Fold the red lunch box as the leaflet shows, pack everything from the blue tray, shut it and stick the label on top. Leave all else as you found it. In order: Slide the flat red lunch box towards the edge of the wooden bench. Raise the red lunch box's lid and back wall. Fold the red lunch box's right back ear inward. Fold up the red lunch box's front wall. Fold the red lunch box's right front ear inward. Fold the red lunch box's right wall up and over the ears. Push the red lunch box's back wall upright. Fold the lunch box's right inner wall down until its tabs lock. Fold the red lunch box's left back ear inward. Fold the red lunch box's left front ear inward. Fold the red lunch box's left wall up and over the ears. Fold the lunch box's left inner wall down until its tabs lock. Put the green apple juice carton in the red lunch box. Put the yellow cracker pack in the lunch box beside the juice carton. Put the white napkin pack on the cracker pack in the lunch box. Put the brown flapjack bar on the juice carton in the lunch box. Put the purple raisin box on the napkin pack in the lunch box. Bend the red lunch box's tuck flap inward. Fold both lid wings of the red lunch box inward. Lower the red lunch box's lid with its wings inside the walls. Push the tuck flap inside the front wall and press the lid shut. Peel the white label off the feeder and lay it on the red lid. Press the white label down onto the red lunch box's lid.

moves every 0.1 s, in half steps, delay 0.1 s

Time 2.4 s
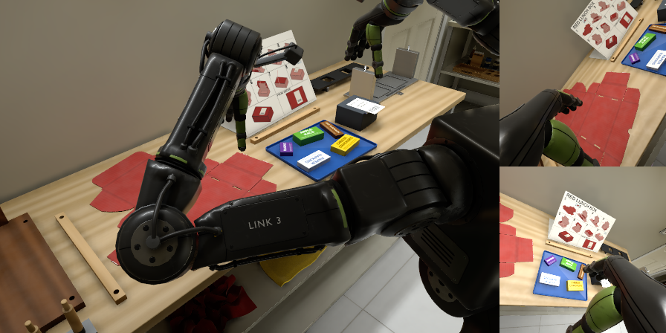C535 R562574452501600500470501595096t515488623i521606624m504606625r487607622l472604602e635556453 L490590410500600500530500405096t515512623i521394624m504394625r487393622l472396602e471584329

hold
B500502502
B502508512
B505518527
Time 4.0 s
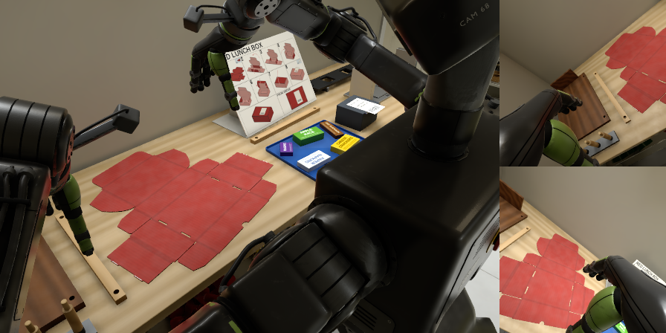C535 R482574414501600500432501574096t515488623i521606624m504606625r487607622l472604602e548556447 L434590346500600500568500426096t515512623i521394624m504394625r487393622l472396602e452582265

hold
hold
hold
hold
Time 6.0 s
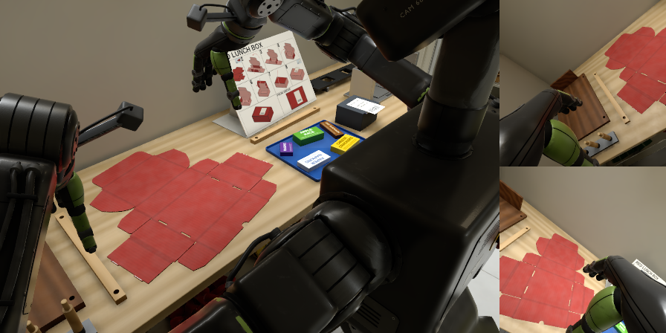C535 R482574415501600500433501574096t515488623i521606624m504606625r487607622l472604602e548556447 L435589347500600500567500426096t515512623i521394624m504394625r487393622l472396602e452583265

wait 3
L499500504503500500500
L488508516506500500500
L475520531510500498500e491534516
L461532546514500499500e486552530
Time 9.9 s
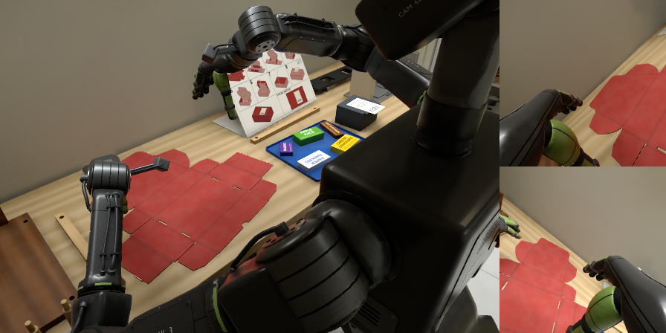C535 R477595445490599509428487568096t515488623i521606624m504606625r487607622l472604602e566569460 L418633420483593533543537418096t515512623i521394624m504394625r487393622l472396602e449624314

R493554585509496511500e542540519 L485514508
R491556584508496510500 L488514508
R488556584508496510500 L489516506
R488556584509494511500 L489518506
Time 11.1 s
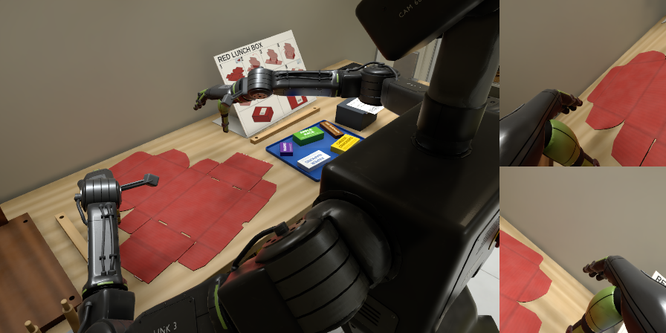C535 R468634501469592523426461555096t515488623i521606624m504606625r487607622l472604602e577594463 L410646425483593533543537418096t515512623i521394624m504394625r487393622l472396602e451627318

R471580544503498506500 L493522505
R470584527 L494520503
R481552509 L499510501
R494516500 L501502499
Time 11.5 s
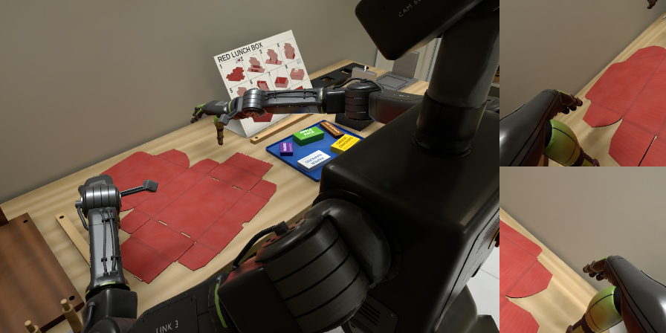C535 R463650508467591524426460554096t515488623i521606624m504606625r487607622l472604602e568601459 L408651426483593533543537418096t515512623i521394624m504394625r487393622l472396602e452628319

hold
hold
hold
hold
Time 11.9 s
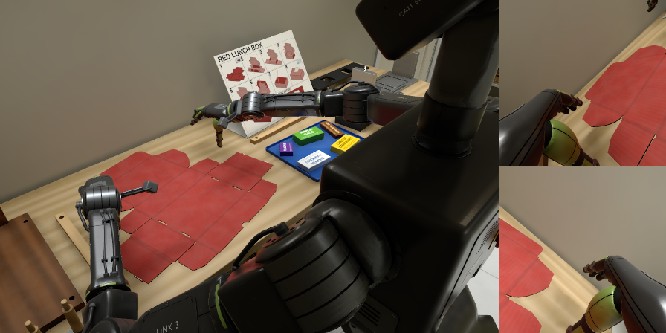C535 R463650508467591524426459554096t515488623i521606624m504606625r487607622l472604602e568601459 L409651426483593533543538418096t515512623i521394624m504394625r487393622l472396602e452628319

R500496497
L500498500
hold
hold
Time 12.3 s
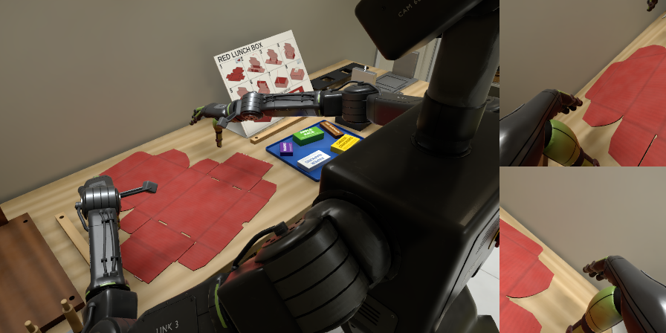C535 R462650508467591524426459554096t515488623i521606624m504606625r487607622l472604602e568601459 L408651426483593533543538418096t515512623i521394624m504394625r487393622l472396602e452628319

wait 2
Re498518493
Re497532489
R503498497e497534486
R501496499501500501500e495532485
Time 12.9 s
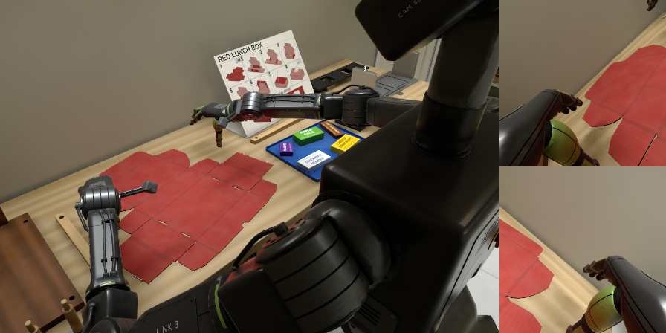C535 R462650508467591524426459554096t515488623i521606624m504606625r487607622l472604602e568606457 L408651426483593533543537418096t515512623i521394624m504394625r487393622l472396602e452628319

Re492532482
Re489530482
Re489530482
Re488530481
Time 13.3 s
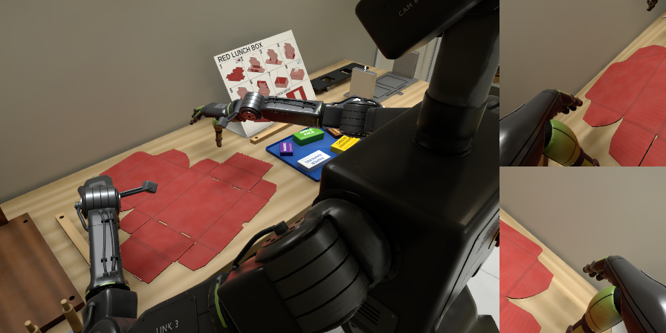C535 R462650508467591524426459554096t515488623i521606624m504606625r487607622l472604602e567611455 L408651426483593533543538418096t515512623i521394624m504394625r487393622l472396602e452628319

hold
hold
hold
R504520498 L504520501
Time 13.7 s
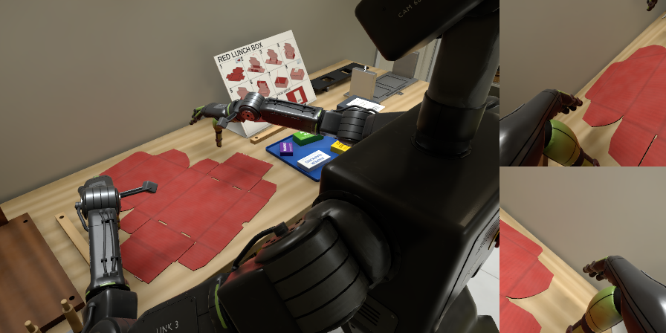C535 R462650508467591524426459554096t515488623i521606624m504606625r487607622l472604602e566615452 L408651426483593533543538418096t515512623i521394624m504394625r487393622l472396602e452628319

R504542498 L507542501
R501550499 L507548501
R501540499 L504540501
R503528497 L503530500
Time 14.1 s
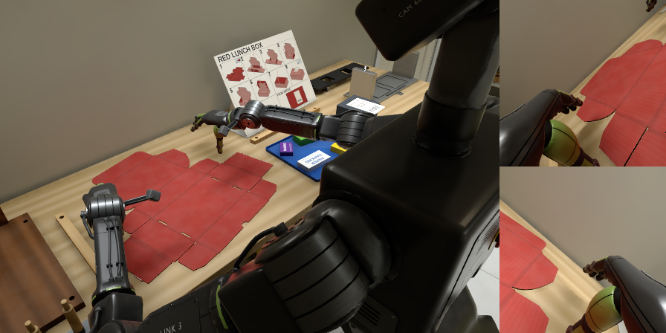C535 R462657508467591524426459554096t515488623i521606624m504606625r487607622l472604602e565618450 L409658426483593533543537418096t515512623i521394624m504394625r487393622l472396602e454631319

R504518498 L503518500
R500512500 L504524498
R500512500 L503528497
R499506499 L501530496
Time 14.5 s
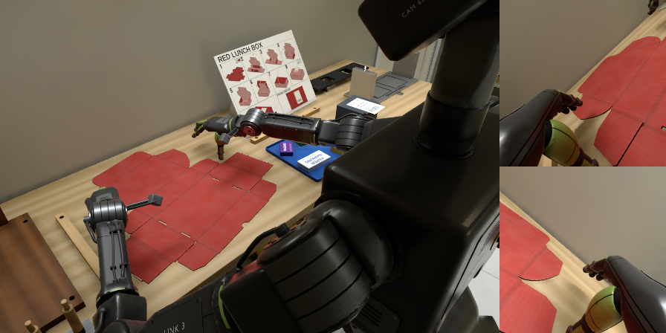C535 R463662507466591524426459554096t515488623i521606624m504606625r487607622l472604602e564619449 L409660427483593533543538418096t514513623i521394624m504394625r487393622l472396602e455631320

Lt502500500
Lt503500500
hold
Rt501500500 L503528497
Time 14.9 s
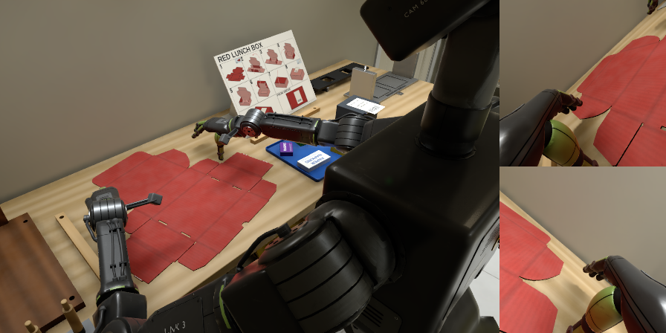C535 R463662507467591524426459554096t514488623i521606624m504606625r487607622l472604602e563619449 L409661427483593532543536417096t514513623i521394624m504394625r487393622l472396602e454631321

R501506493501504501500 L508520497t504499501
R505504486 L515512498
R516504477500498500500t503500500 L522506496
R530506470497492497500t505498500 L527500495t507502500
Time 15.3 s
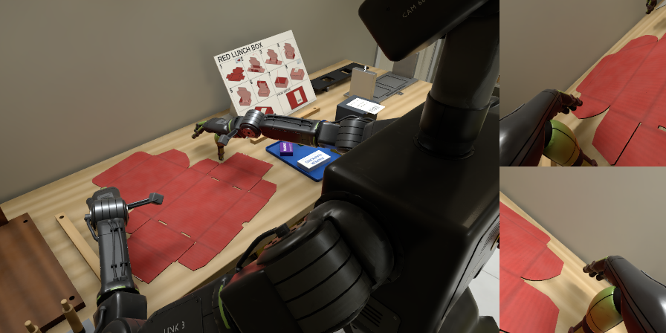C535 R463662506467591525427459555096t512489623i521606624m504606625r487607622l472604602e565620448 L410661427483593531543536417096t511510623i521394624m504394625r487393622l472396602e455631321

R545506465496490496500 L529500492t508502500
R556506462498490496500t503495499 L531500490t506503499
R562506462500494497500t502494498 L529502489
R562506462499498499500t501494498 L528502490t503503499
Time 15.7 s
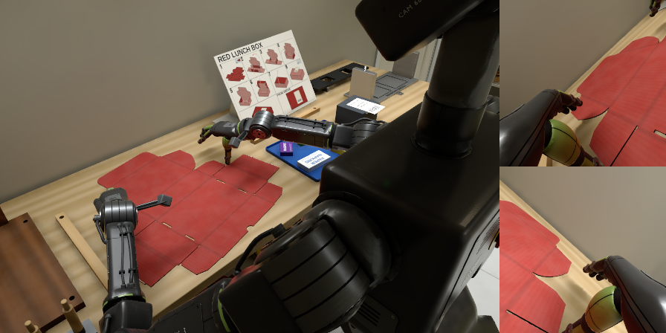C535 R471663499468592521423462550096t517491624i521606624m504606625r487607622l472604602e577624451 L415661425483593533542537417096t517511624i521394624m504394625r487393622l472396602e457634318

R562506462t500494498 L529502492
R562504462 L529502492t502503499
R562506462t499496498 L529502492
R560506460t499496498 L528502493t504503499
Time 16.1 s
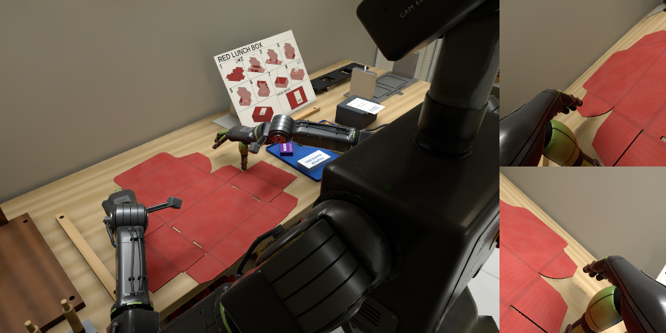C535 R483663492468593520422462550096t517488623i521606624m504606625r487607622l472604602e592629450 L421661424483593533542537417096t517512623i521394624m504394625r487393622l472396602e459636315

R560506460 L529502494t502503499
R558506463 L528502493
R549504467t500497499 L528502493t501502499
R540504471 L524502495t501502499
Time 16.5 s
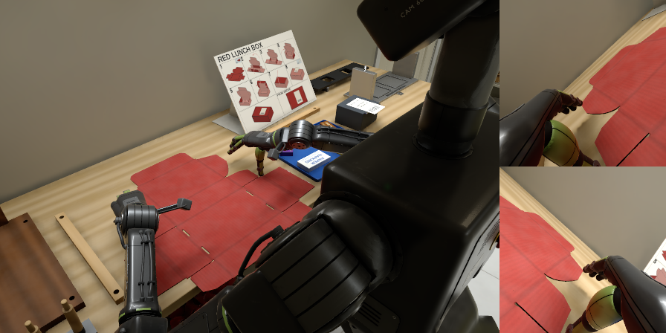C535 R496663484468593520422462550096t515487622i521606624m504606625r487607622l472604602e605631448 L427661423483593533542537417096t518513623i521394624m504394625r487393622l472396602e461638313

R525504482t500497499
Rt500497499 Lt501502499
R504506498
Rt500498499 Lt501501499
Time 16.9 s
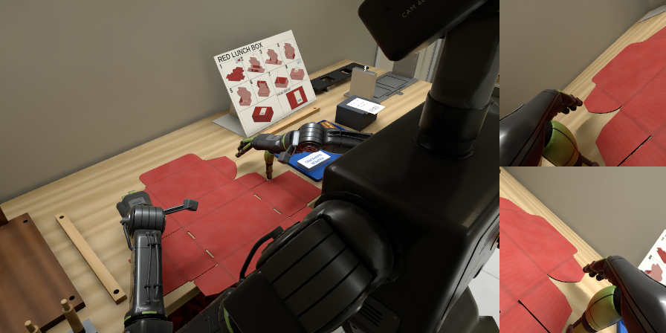C535 R501663480468593520422462550096t515487623i521606624m504606625r487607622l472604602e611631446 L430661422483593533542537417096t517513622i521394624m504394625r487393622l472396602e462639312

Lt500500499
Lt498499500
R504504498 Lt498498500 B499500500
Rt500497498 Lt501498501 B497500500
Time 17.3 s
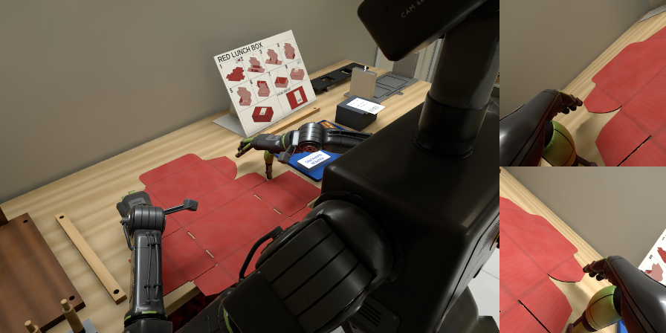C535 R501663480468593520422463550096t515488623i521606624m504606625r487607622l472604602e611631446 L430661422483593533542537417096t516513622i521394624m504394625r487393622l472396602e462639313

Rt500495498 Lt498497501 B495500500
Rt500493497 Lt503498501 B493500500
Rt500495498 B492500500
Lt503501500 B491499500
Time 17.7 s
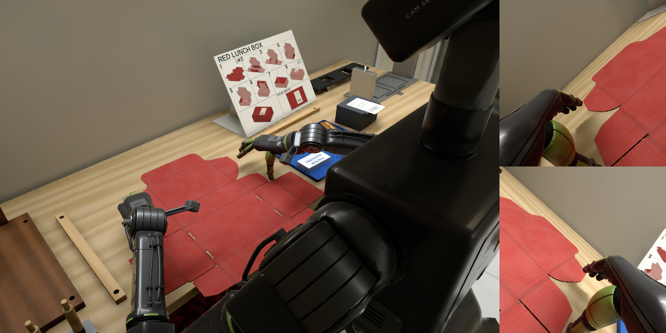C535 R502663479468593520422463550096t515486622i521606624m504606625r487607622l472604602e612631445 L431661421483593533542537417096t515508623i521394624m504394625r487393622l472396602e463639311

Rt501498499 B490499500
Rt501499499 Lt498501499 B490500500
Rt501500499 Lt502502499 B490500500
Lt501502499 B490500500
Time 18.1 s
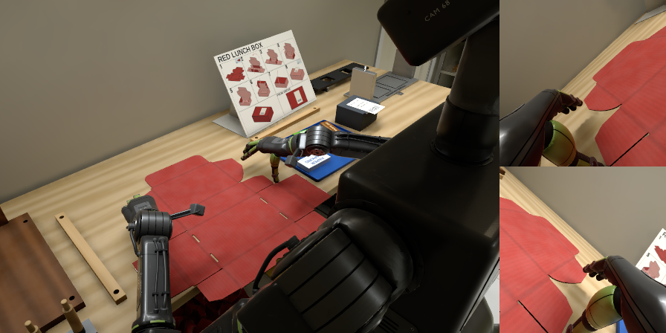C535 R505663476468593520422462550096t515485621i521606624m504606625r487607622l472604602e615631442 L434661418483593533542537417096t516507623i521394624m504394625r487393622l472396602e466639308

Rt500499500 Lt501502500 B491499500
Rt500498500 Lt502502500 B492499500
Lt498501500 B493500500
Rt501497499 Lt503502499 B494500500
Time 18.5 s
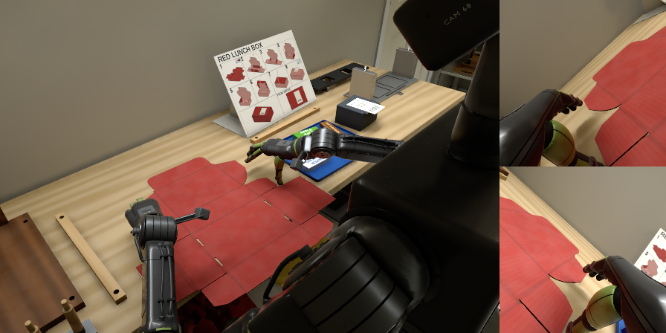C535 R508663473468593520422462550096t514486621i521606624m504606625r487607622l472604602e618631439 L437661415483593533542537417096t516506624i521394624m504394625r487393622l472396602e469639305

Lt500503499 B496500500
Lt502504499 B498500500
R501502499
Rt502498499 Lt500502499
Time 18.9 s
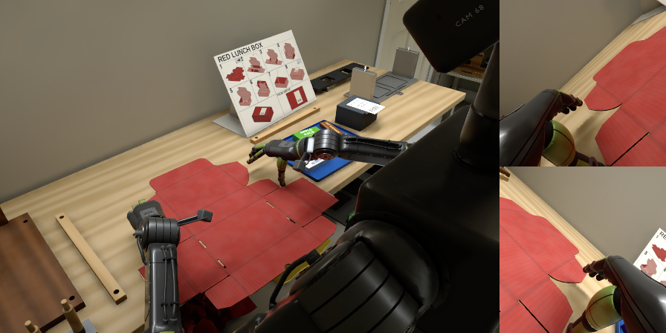C535 R509663472468593520422462550096t514486621i521606624m504606625r487607622l472604602e619631438 L438661414483593533542537417096t517507623i521394624m504394625r487393622l472396602e470639304

Lt497502499
Lt502502499
Lt500502499
Lt502503499
Lt498502499
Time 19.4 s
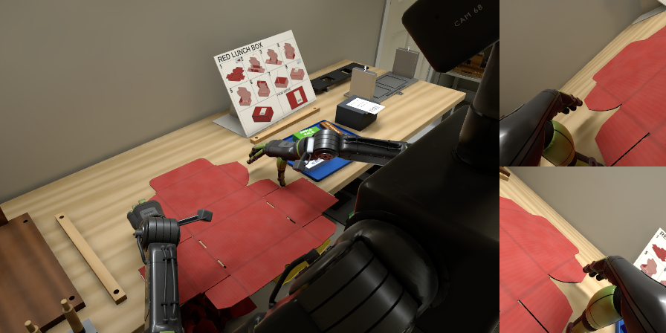C535 R509663472468593520422463550096t515486621i521606624m504606625r487607622l472604602e619631438 L438661414483593533542537417096t516508622i521394624m504394625r487393622l472396602e470639304

hold
Lt501502500
L501498499
R500492500t501512502i500493501m500492500r500492500l500494503 L500498500t503502500
R502478504t500517503i500488501m500488500r500488500l500491505 L496494502
R502460510499502501500t500516503i500486501m500488500r500488500 L493492502t501502499
R501450511487508502500i500489500m500488500r500488500l501494503 L493488502t499502500
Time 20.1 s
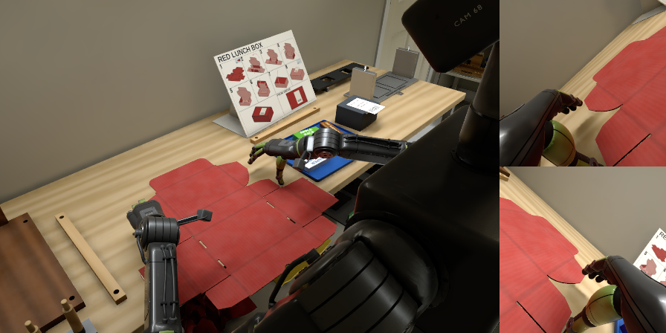C535 R509662472469593520422463550090t515494623i521598626m504599625r488599622l472599605e619630438 L438661414483593533543537417096t518509623i521394624m504394625r487393622l472396602e470639304

R499450507478514504500t500514501i500491500m500490500r500490500l501492503 L494482500t495502501
R497462506472518504500t499505499i500494500m500492500r500492500l501491502 L497466500
R497476506472520504500t500502498l500494501 L506454500t500501500
R499484507470520503500r500499500 L517458499499504504500t501501500
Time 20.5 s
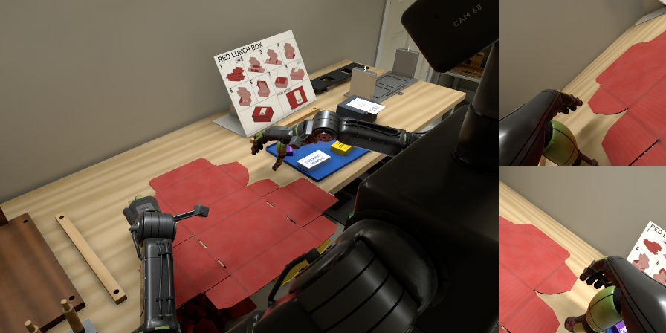C535 R509652474468594508430471565060t515510625i521585626m504585625r488585622l473587609e616627441 L436655414483593533542537418096t514511623i521394624m504394625r487393622l472396602e468637305

R499486507469520504500 L530470497495508509500
R499486507471520506500 L538484497493510510500
R499488507472520504500 L542496498493510510500
R498488509470522503500 L545502498491512510500
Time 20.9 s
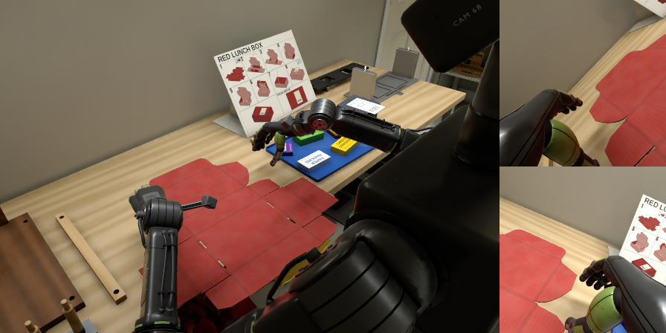C535 R508650475465593493440483578061t515509625i521584626m504584625r488585622l472587609e613627442 L442651414479593531536537415096t515513623i521394624m504394625r487393622l472396602e467636305

R499490507469522504500 L545502498492512512500
R499492507471520506500 L542502498493512510500
R499492507472520504500 L544504497493512510500
R499490507470520503500 L545502498493512510500
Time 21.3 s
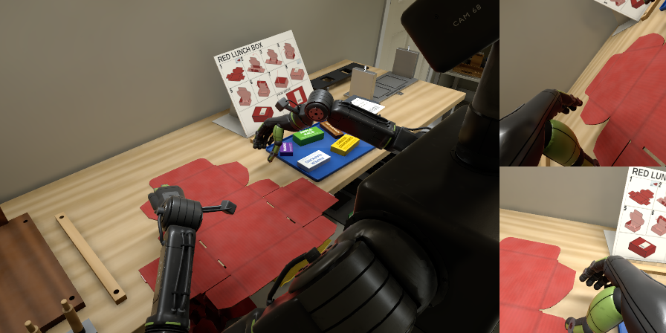C535 R507648477459588476455503589061t515509625i521584626m504584625r488585622l472587609e607628442 L452652414474593527525534409096t515512623i521394624m504394625r487393622l472396602e469637306

R499490507469520504500 L545504498492512512500
R499492507471520506500 L544504497491510510500
R500494506472520504500 L544502497492510509500
R500492506470520503500 L544502497493512510500
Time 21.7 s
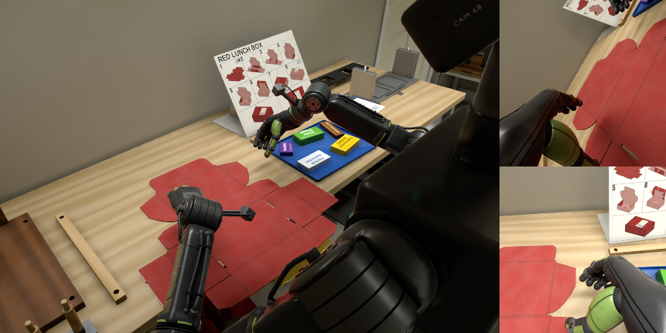C535 R507647478453581465468521592061t515509625i521584626m504584625r488585622l472587609e604627442 L460653413469592524515530406096t515512623i521394624m504394625r487393622l472396602e469638307

R499492507469520504500 L544502497492512512500
R499492507471520506500 L544502497493512510500
R500494506472520504500 L542502498493512510500
R499492504470520503500 L544504497492512512500
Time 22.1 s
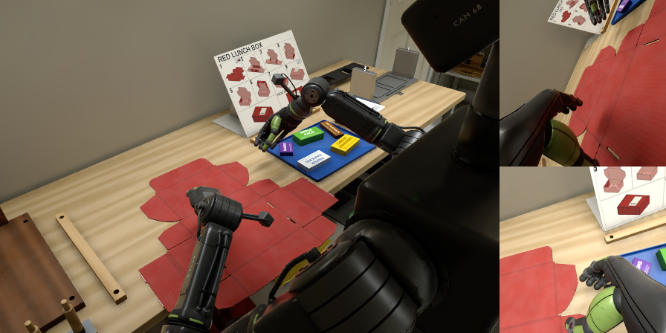C535 R506645479444570456481541589061t515509625i521584626m504584625r488585622l472587609e601627443 L470654413464590523504526404096t515512623i521394624m504394625r487393622l472396602e471639309

R499494504469520504500 L544504497492512512500
R499494507471522506500 L544502497493510510500
R497496506470520503500 L544502497493510510500
R497496506470520503500 L544504497491512510500
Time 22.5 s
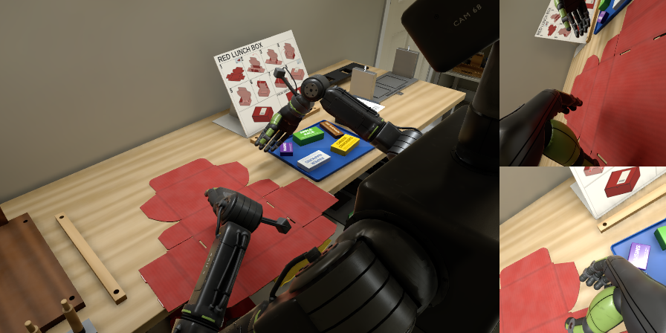C535 R505644481434556451495562578061t515509625i521584626m504584625r488585622l472587609e597627442 L480655413457588521493520402096t515512623i521394624m504394625r487393622l472396602e473641312

R497496506471520506500 L544504497491512510500
R496498507471520506500 L544502497493512510500
R496498507470520503500 L544502497493512510500
R496500510470522503500 L544504497493510510500
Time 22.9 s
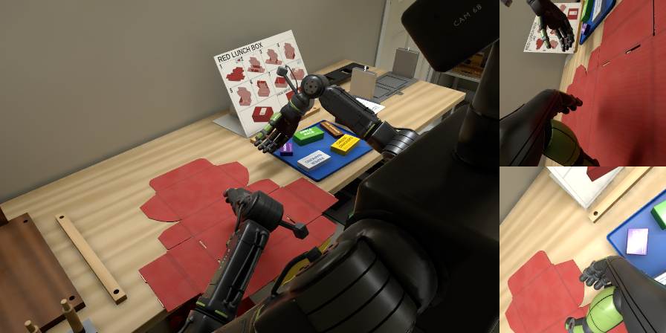C535 R504643483426544450502577564061t515509625i521584626m504584625r488585622l472587609e594627442 L488656412453586520484513402096t515512623i521394624m504394625r487393622l472396602e474642316

R492510512472520504500 L544504497493510510500
R481534524478514504500 L544504497492512512500
R476544529487510502500 L538502497493510510500
R484526518 L521500498496506504500
